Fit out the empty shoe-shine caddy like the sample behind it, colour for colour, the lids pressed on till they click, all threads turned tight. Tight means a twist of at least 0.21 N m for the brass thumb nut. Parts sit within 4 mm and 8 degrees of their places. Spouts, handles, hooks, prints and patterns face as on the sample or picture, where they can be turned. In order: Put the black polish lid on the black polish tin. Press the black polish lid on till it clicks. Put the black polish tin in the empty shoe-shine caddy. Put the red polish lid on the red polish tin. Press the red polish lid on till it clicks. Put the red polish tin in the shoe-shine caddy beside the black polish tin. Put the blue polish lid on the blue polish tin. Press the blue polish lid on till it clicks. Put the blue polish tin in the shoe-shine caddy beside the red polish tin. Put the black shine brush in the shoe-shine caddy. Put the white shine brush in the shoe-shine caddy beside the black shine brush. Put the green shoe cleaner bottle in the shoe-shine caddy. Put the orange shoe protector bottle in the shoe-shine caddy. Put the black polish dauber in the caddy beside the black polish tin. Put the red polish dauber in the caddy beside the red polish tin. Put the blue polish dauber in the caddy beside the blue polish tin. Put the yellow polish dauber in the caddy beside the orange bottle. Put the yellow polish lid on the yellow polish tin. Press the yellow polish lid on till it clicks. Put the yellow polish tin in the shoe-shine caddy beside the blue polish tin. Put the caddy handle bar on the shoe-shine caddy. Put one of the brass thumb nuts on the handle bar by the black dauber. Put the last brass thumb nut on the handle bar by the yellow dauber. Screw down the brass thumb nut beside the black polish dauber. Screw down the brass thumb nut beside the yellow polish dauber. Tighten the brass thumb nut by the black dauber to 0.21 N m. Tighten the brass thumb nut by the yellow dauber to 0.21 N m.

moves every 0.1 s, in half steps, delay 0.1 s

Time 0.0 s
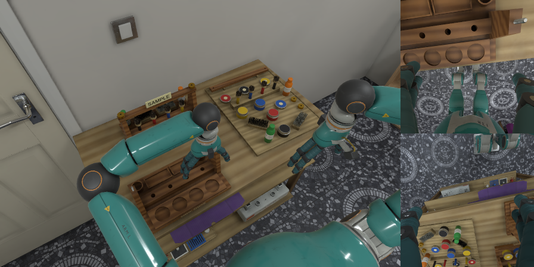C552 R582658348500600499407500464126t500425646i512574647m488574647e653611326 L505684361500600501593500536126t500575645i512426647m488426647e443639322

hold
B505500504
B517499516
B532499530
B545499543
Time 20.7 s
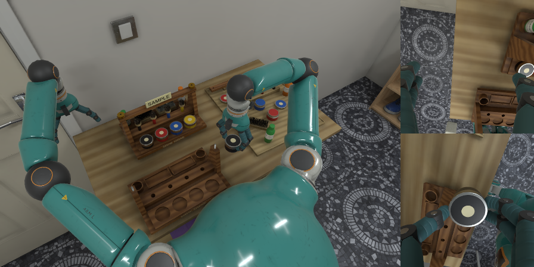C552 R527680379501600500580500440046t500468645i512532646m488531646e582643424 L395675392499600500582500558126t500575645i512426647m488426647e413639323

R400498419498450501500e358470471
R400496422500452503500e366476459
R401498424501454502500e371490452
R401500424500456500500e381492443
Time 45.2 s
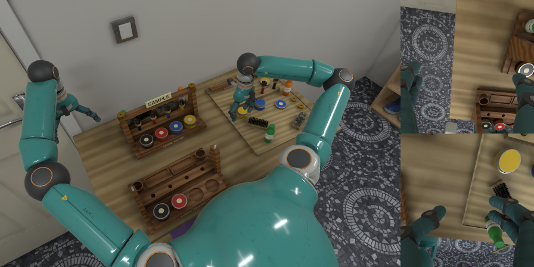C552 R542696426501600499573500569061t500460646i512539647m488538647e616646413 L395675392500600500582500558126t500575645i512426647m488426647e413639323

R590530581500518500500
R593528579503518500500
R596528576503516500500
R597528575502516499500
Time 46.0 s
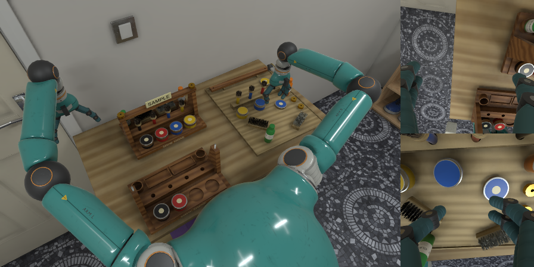C552 R585709461500600499588500547061t500460646i512539647m488538647e628644402 L395675392500600500582500558126t500575645i512426647m488426647e413639323

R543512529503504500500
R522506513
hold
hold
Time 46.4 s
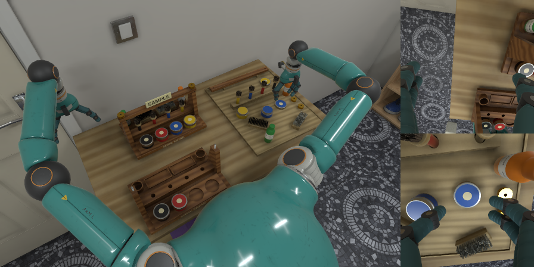C552 R595712468500600500590500544061t500460646i512539647m488538647e629645402 L395675392500600500582500558126t500575645i512426647m488426647e413639323

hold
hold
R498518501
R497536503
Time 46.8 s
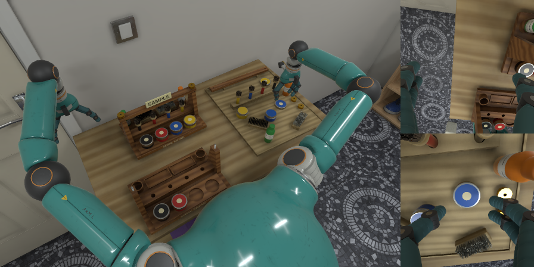C552 R595712468500600500590500544061t500460646i512539647m488538647e629645402 L395675392499600500582500558126t500575645i512426647m488426647e413639323

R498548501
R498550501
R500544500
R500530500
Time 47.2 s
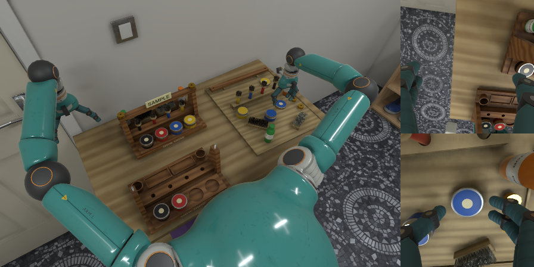C552 R595721468500600500590500544061t500460646i512539647m488538647e628646403 L395675392499600500582500558126t500575645i512426647m488426647e413639323

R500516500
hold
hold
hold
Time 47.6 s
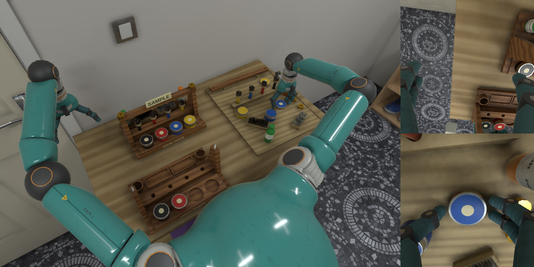C552 R595725468500600500590500544061t500460646i512539647m488538647e627647404 L395675392499600500582500558126t500575645i512426647m488426647e413639323

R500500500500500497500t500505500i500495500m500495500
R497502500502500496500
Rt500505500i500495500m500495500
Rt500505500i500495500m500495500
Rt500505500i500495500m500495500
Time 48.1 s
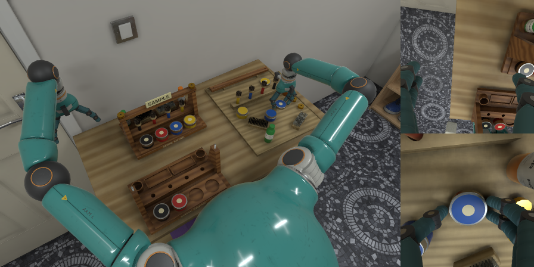C552 R594725468502600501590498544054t500464646i512535647m488535647e627647404 L395675392499600500582500558126t500575645i512426647m488426647e413639323

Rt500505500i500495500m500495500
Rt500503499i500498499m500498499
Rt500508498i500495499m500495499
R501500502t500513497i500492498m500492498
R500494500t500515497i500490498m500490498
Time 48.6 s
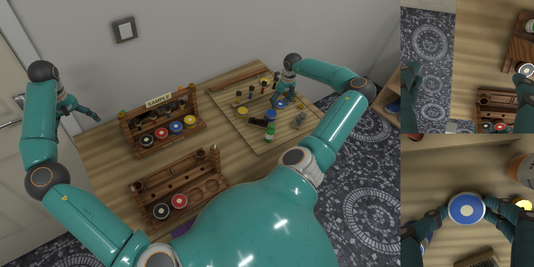C552 R594725468501600501590498544049t500465645i512531647m488531647e627647404 L395675392500600500582500558126t500575645i512426647m488426647e413639323

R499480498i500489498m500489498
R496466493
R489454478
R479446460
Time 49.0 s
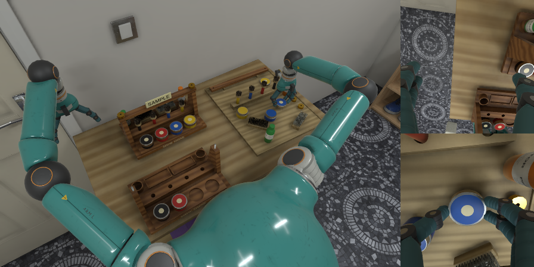C552 R594721468502600501590498544047t500467645i512531647m488531647e628646403 L395675392499600500582500558126t500575645i512426647m488426647e413639323

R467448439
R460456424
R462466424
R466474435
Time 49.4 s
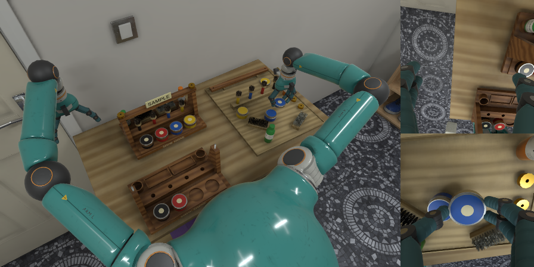C552 R589712458502600502590498544047t500467645i512531647m488531647e632641396 L395675392500600500582500558126t500575645i512426647m488426647e413639323

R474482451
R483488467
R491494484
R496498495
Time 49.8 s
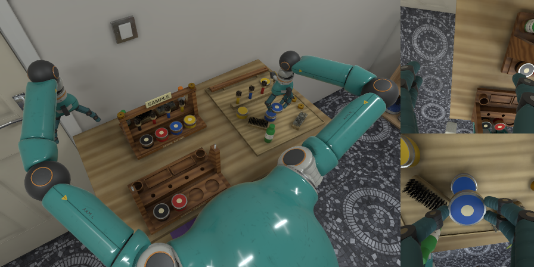C552 R582706444502600501590497544047t500467645i512531647m488531647e634638392 L395675392500600500582500558126t500575645i512426647m488426647e413639323

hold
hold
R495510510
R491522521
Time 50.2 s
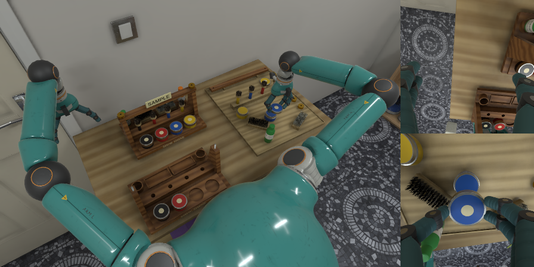C552 R581706444502600501590498544047t500467645i512531647m488531647e634638392 L395675392499600500582500558126t500575645i512426647m488426647e413639323

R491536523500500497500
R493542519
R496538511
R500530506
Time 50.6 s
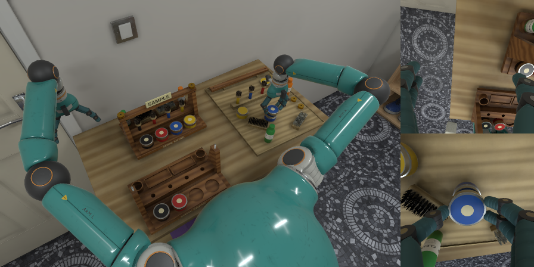C552 R579714448503600501590497544047t500467645i512531647m488531647e631641397 L395675392499600500582500558126t500575645i512426647m488426647e413639323

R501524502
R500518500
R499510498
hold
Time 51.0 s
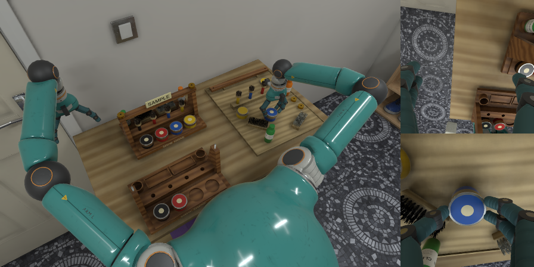C552 R580718449503600501590497544047t500467645i512531647m488531647e631642398 L395675392499600500582500558126t500575645i512426647m488426647e413639323

R500500500
hold
Rt500510498i500492498m500492498
R500498500t500503500i500497500m500497500
R500496500t500499500i500501500m500501500
R500488500t500498500i500502500m500502500
R500482500t500497500i500503500m500503500
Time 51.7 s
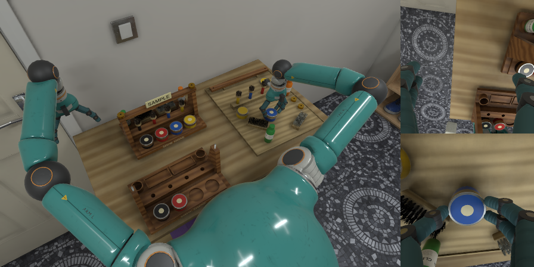C552 R579718449503600501590497544049t500465646i512532647m488532647e631642398 L395675392499600500582500558126t500575645i512426647m488426647e413639323

R498482501500500503500
R497484500498500507500i500503500m500503500
Rt500500499i500502500
Rt500501500
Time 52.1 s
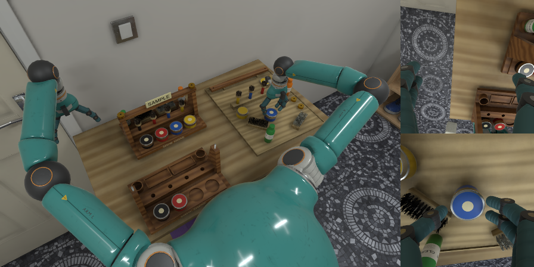C552 R579715449502600501590498544054t500463646i512534647m488534647e631641397 L395675392500600500582500558126t500575645i512426647m488426647e413639323

R500500500
Rt500500501
Rt500504500i500496500m500496500
R500502500500500497500t500512500i500488500m500488500
R500504500502500493500t500512500i500488500m500488500
Rt500502500i500499500m500499500
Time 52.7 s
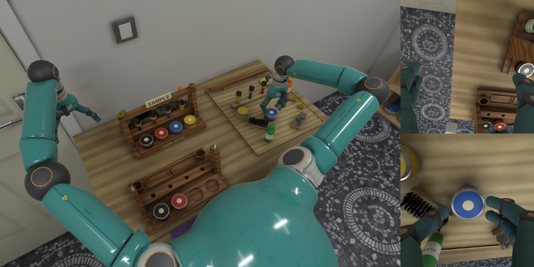C552 R579714449500600500590500544052t500465646i512534647m488534647e631641397 L395675392499600500582500558126t500575645i512426647m488426647e413639323

Rt500510497i500492498m500492498
Rt500504500i500496500m500496500
R500502500t500510497i500492498m500492498
R500506500t500520492i500484495m500484495
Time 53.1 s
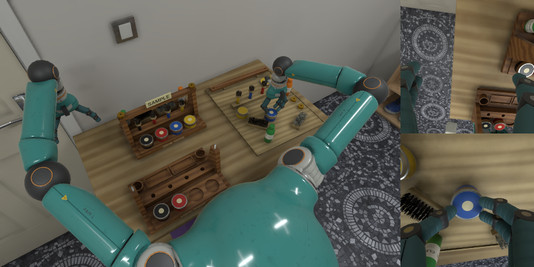C552 R579715449503600501590497544028t500478644i512523646m488523646e631642398 L395675392499600500582500558126t500575645i512426647m488426647e413639323

R500508500t500503499i500497499m500497499
R500516500t500492503i500504502m500504502
R500522500
R502522499
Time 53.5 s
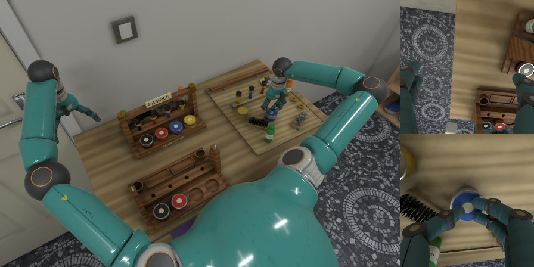C552 R579717449503600501590497544013t500486642i512516644m488516644e631642398 L395675392499600500582500558126t500575645i512426647m488426647e413639323

R502528499t500489504i500506502m500506502
R502528499t500488505i500507503m500507503
R502526499t500486505i500508503m500508503
R502506499t500484506i500509504m500509504
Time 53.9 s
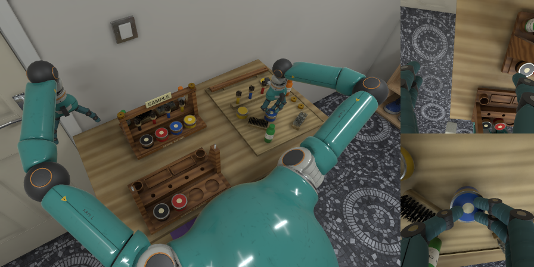C552 R579717449503600502590497543014t500486642i512517645m488517645e631642398 L395675391500600500582500558126t500575645i512426647m488426647e413639323

R502486499t500482506i500510504m500510504
R502484499t500483505i500509503m500508503
Rt500493502i500502500m500500499
Rt500505499i500497499m500496499
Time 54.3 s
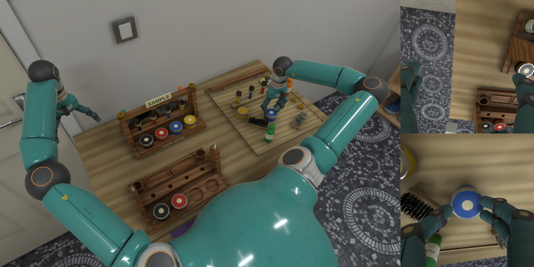C552 R579715448503600501590497544040t500469648i512526649m488526649e631641398 L395675392499600500582500558126t500575645i512426647m488426647e413639323

Rt500509497i500495498m500496498
R500500503t500503497i500501498m500502499
R498500501500500503500t500491498i500511499m500512499
R498502501498500507500t500485500i500515500m500516500
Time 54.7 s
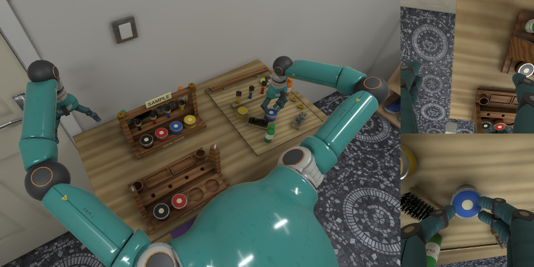C552 R579715449503600501590497544033t500474645i512524647m488524647e631641398 L395675392499600500582500558126t500575645i512426647m488426647e413639323

R500504500i500512500m500512500
hold
R500504500t500498500
R500508500
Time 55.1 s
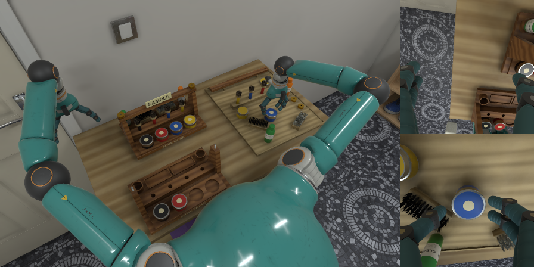C552 R579715449500600500590500544060t500461646i512537647m488538647e631641397 L395675392499600500582500558126t500575645i512426647m488426647e413639323

R500510500
R500512500
R500514500
R500516500
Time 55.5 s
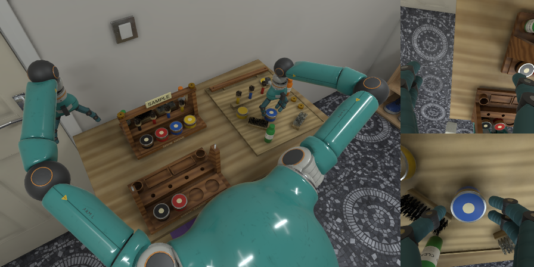C552 R579717449500600500590500544060t500461646i512538647m488538647e631641398 L395675392499600500582500558126t500575645i512426647m488426647e413639323

R500510500
hold
hold
R500502500t500504500i500496500m500496500
R500504500t500505500i500495500m500495500
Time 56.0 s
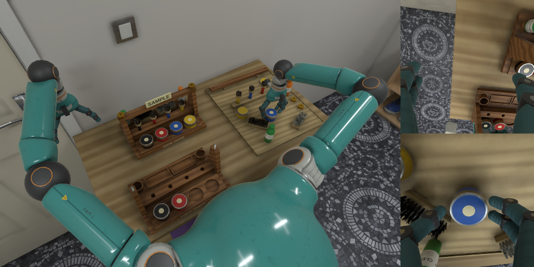C552 R579719449500600500590500544060t500461646i512538647m488538647e631642398 L395675392499600500582500558126t500575645i512426647m488426647e413639323

R500504500t500505500i500495500m500495500
Rt500505500i500495500m500495500
Rt500505500i500495500m500495500
Rt500501500i500499500m500499500
Rt500505499i500497499m500496499
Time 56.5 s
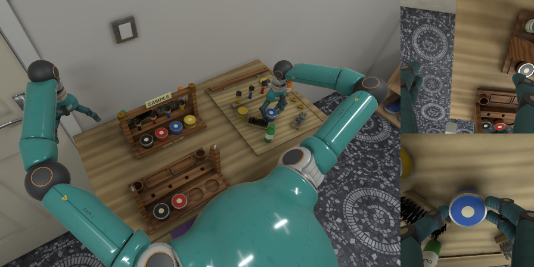C552 R579720449500600500590500544050t500466646i512533647m488533647e631642398 L395675392499600500582500558126t500575645i512426647m488426647e413639323

Rt500511497i500493498m500493498
R500498500t500514496i500490498m500490498
R500492500
R500474500t500513497i500489498m500489498
R497454497
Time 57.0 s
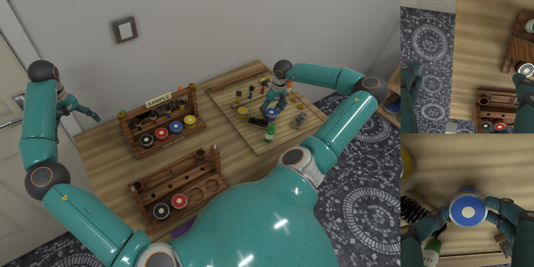C552 R579719449500600500590500544047t500468645i512532646m488532646e631642398 L395675392499600500582500558126t500575645i512426647m488426647e413639323

R490426488500498500500e508498491
R481406477498496501500e508498491
R465402459498494501500e502492493
R451412439500492500500e497494500
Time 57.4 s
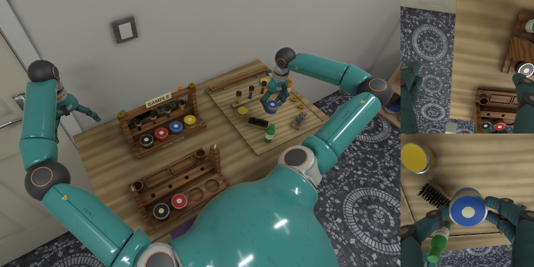C552 R577705446500600500589500545047t500468645i512532646m488532646e632641396 L395675392499600500582500558126t500575645i512426647m488426647e413639323

R435432424500486500500
R426448413500482500500
R421466407497480500500
R420472405497476500500
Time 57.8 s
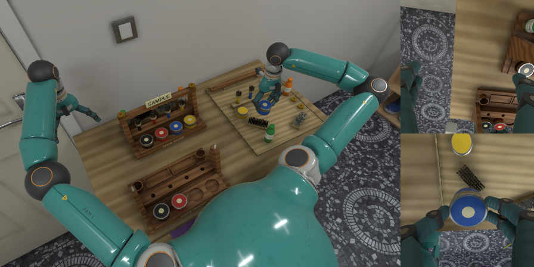C552 R562688428500600501584499555047t500468645i512532646m488532646e631640397 L395675392499600500582500558126t500575645i512426647m488426647e413639323

R420476405498474501500
R422476404498474501500
R420474402498474501500
R419474404498474501500e392504565
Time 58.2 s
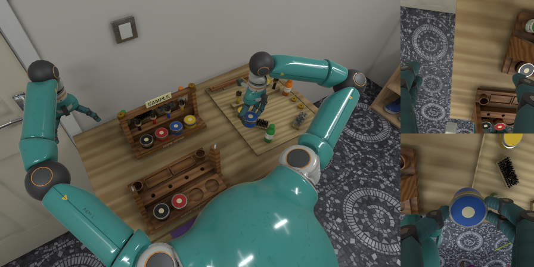C552 R545683408500600501572499570047t500468645i512532646m488532646e620643409 L395675392499600500582500558126t500575645i512426647m488426647e413639323

R419476404497472500500e376490555
R420476402497472500500
R420476402498474501500
R422478404498476501500
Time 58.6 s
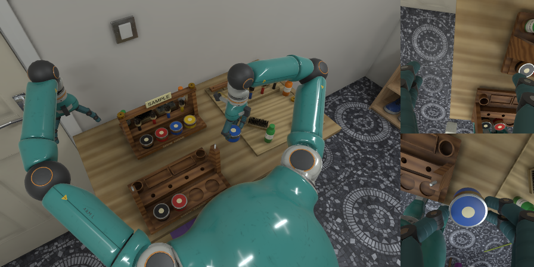C552 R528678388500600501556499583047t500468645i512532646m488532646e593642422 L395675392499600500582500558126t500575645i512426647m488426647e413639323

R420490402498476501500
R420506402498476501500e360478483
R424530407500480500500e370486473
R432554416500484500500
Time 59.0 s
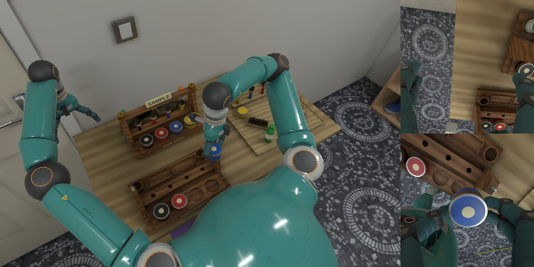C552 R511677367500600500541500591047t500468645i512532646m488532646e562638422 L395675392499600500582500558126t500575645i512426647m488426647e413639323

R445580431498488501500
R457600450498492501500
R473608468498496501500
R485604482498498501500
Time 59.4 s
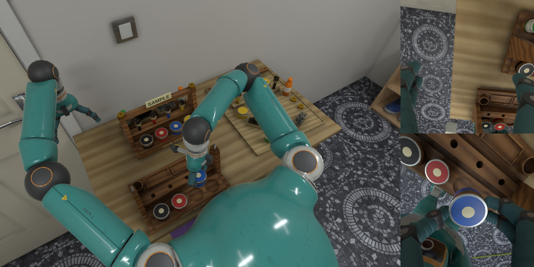C552 R500695354501600501533499594047t500468645i512532646m488532646e539643417 L395675392499600500582500558126t500575645i512426647m488426647e413639323

R494582492
R499554498
R500526500
R500508500
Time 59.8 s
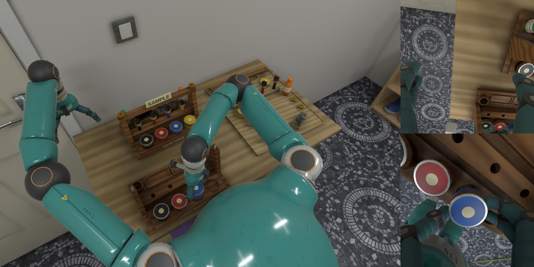C552 R498710352500600500533500594047t500468645i512532646m488532646e534654417 L395675392499600500582500558126t500575645i512426647m488426647e413639323

hold
hold
R500512503502500499500
R500526503502500496500e495506497
R501530502e496512498
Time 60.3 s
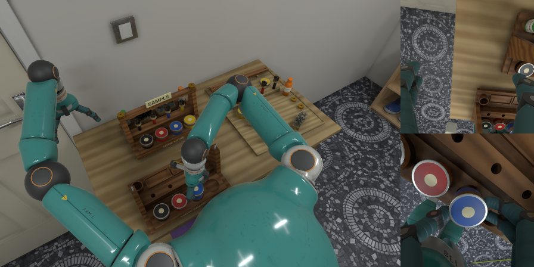C552 R498711352500600500533500594047t500468645i512532646m488532646e534655418 L395675392499600500582500558126t500575645i512426647m488426647e413639323

R500524500
R500514500
R500504500
hold
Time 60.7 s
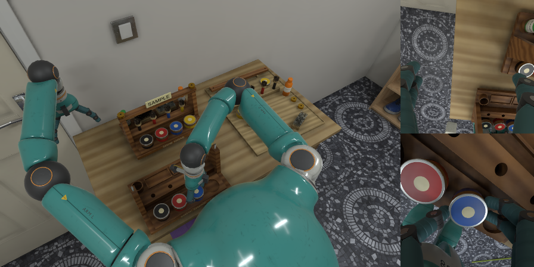C552 R498716352502600500533499594047t500468645i512532646m488532646e533658417 L395675392500600500582500558126t500575645i512426647m488426647e413639323

hold
Rt500506499i500495499m500494499
Rt500501500i500499500m500499500
R500498500t500499500i500502500m500502500
R500494500t500498500i500503500m500503500
R500478500t500497500i500504500m500504500
R501456502t500495500i500504500m500504500
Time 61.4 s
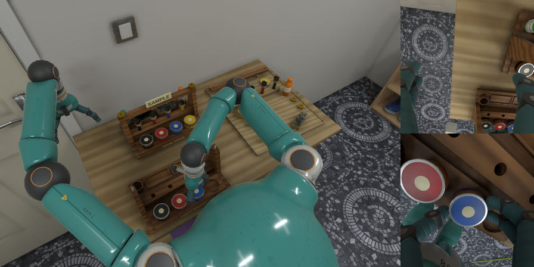C552 R499715352502600500533499594052t500466645i512534646m488535646e534658417 L395675392500600500582500558126t500575645i512426647m488426647e413639323

R504428505
R508404509
R515392521
R527390535e557438512
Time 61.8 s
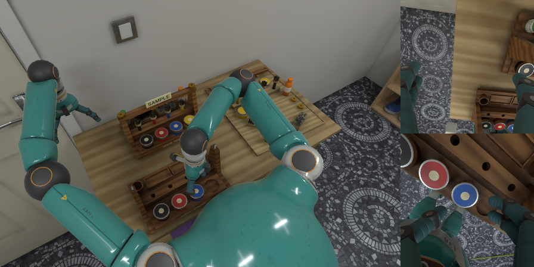C552 R500699354502600501533499594059t500461645i512537646m488538646e536649417 L395675392500600500582500558126t500575645i512426647m488426647e413639323

R542406556e581454521
R556426573499498498500e597476525
R565458586e624484526
R570488595e642496522
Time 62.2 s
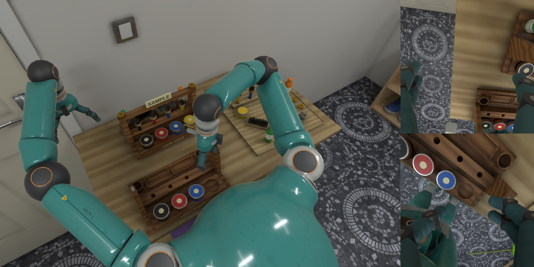C552 R508681365501600500532499595059t500461645i512538646m488538646e553639421 L395675392499600500582500558126t500575645i512426647m488426647e413639323

R573512598e644518515
R573528596e637532504
R572540594e637534492
R570544592
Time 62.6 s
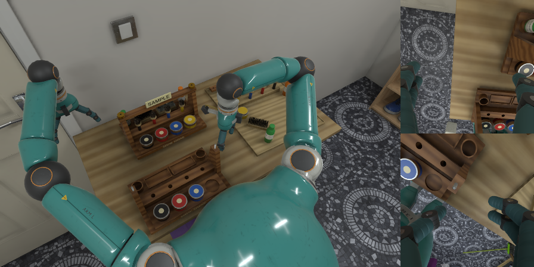C552 R525684387502600500532500595059t500461645i512538646m488538646e584642424 L395675392500600500582500558126t500575645i512426647m488426647e413639323

R569548591501498502500
R569548591
R570548592
R572548591
